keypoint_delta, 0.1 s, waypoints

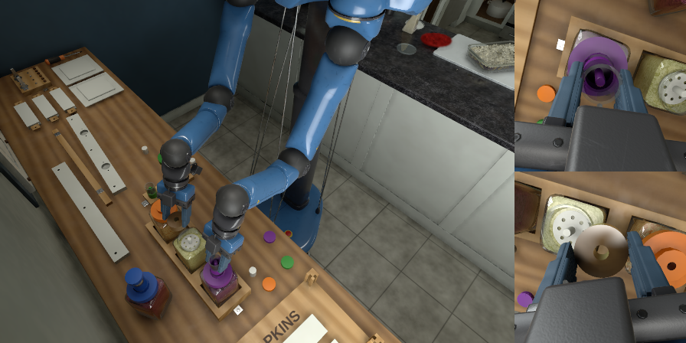R -230 831 481, -12 94 -32, -93 0 37, 55. L -98 821 343, -22 94 -26, -77 0 64, 36. Base. Camera 1913, 1 78 62, 100 -1 0

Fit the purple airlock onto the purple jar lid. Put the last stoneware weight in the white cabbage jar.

R501499500492500502506500497 L500504499510501492491500508 B500500500
